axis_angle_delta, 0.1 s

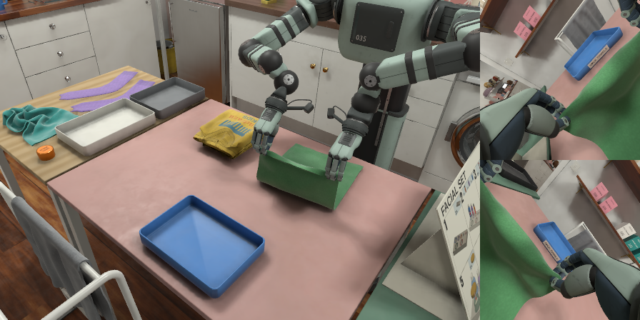R 550 -94 932, 14 1 -99, 99 8 14, 3, tips 13 35 102, 17 50 104, 4 50 104, -10 47 102. L 533 110 936, 14 1 -99, -99 -8 -14, 1, tips 13 -36 102, 18 -50 105, 3 -49 105, -11 -45 102. Base. Camera 1271 394 1534, -63 -51 -59, -63 78 0

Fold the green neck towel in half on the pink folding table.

right position: -0.1 0.1 0.1; gripper: 0.0; thumb: 0.1 0.5 -0.2; index: 0.0 -0.6 -0.2; middle: 0.0 -0.2 -0.1; ring: 0.0 0.1 0.0
left position: 0.0 0.0 0.0; gripper: 0.0; thumb: 0.1 -0.6 -0.2; index: 0.0 0.7 -0.2; middle: 0.0 0.3 -0.1; ring: 0.0 0.0 0.0
